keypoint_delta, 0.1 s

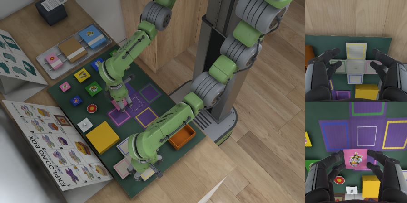R -175 1163 604, 0 100 1, 64 1 -77, 55, tips 18 -36 147, 18 34 147, -18 35 147, -18 -36 147. L -60 1153 313, 0 100 0, -77 0 -64, 76, tips 18 46 147, 18 -46 147, -18 -46 147, -18 46 147. Base. Camera 2085, -3 89 46, 100 3 0

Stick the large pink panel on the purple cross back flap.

R495508463510500485491499508t500503499i500497499m500497499r500505499 L500501499499499501499499501t500500499i500500500m500500500r500500500 B500500500
